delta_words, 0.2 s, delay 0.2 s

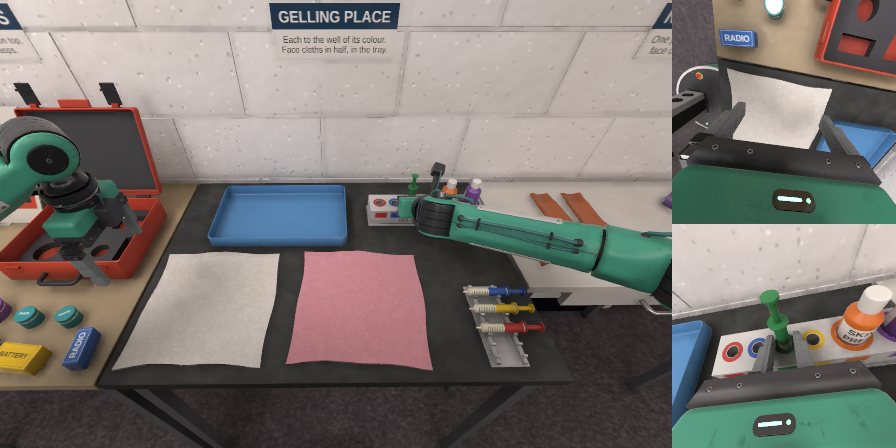R 203 521 626, -1 51 86, 100 0 1, 27. L -392 420 358, 1 100 0, -1 0 100, 110. Base. Head 0 44. Camera 1386, 0 70 72, 100 0 0

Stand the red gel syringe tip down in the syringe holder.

R right 5 up 12 near 33 tipnear 2 cw 2 tipleft 2 L right 0 E500500
